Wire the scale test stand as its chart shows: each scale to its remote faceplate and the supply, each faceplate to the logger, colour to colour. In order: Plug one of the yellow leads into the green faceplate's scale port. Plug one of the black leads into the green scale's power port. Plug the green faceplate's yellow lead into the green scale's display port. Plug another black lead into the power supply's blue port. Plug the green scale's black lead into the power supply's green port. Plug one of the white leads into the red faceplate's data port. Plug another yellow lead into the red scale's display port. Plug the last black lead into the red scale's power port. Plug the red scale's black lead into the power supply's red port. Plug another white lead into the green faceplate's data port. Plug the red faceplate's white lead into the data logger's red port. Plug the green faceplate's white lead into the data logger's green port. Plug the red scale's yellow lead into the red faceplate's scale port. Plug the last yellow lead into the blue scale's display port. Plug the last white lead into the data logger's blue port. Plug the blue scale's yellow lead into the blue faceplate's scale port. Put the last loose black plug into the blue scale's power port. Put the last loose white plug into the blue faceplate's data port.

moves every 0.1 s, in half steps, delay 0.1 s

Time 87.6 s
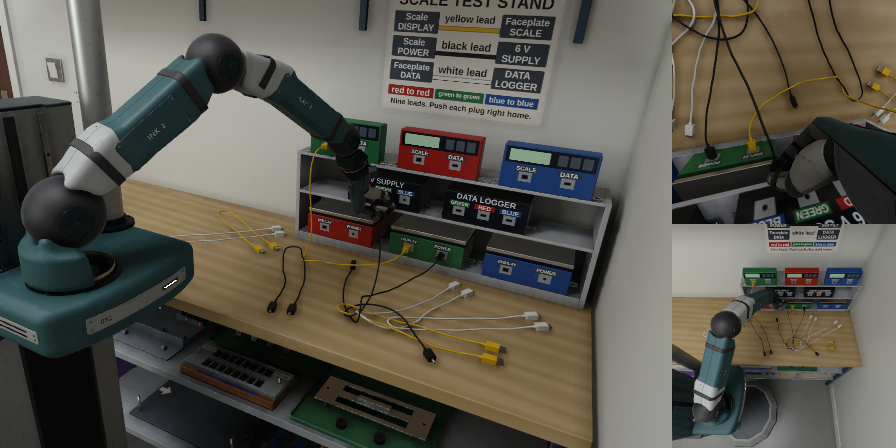C522 R538604543585541533452586515004t516533624i515560626m507544564e448516472

R521480497
R528476496498502501500
R526476497
R518484499
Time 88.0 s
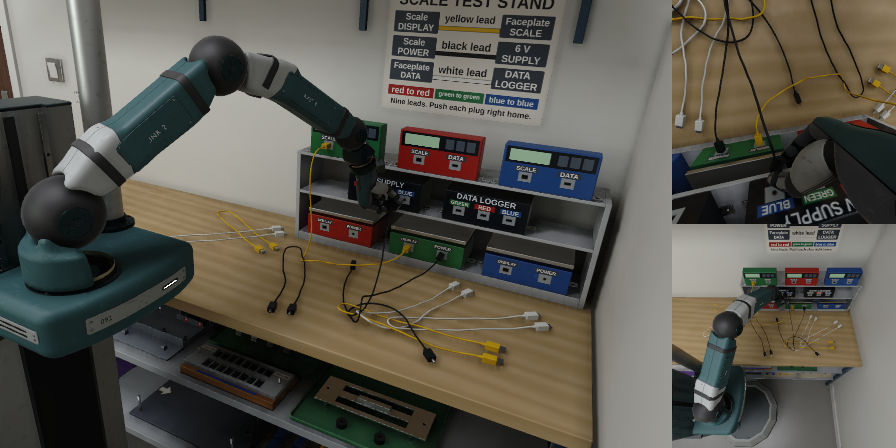C522 R543599542585542532452586515004t516533624i515560626m507544564e450517471

R507494500
R503500501t499508498m500500501
R502500503
R503500505
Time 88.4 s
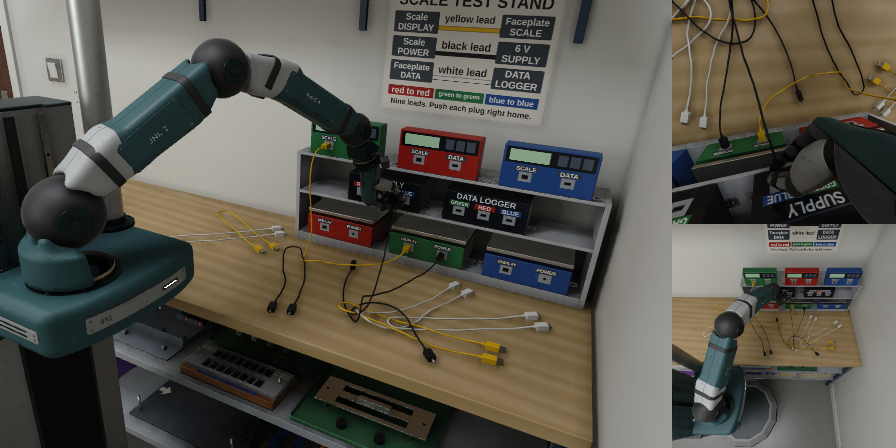C522 R544598543585542532452586515004t515533624i515560626m507544564e451518472

R503500505
R503498505
R503498505
R503500505
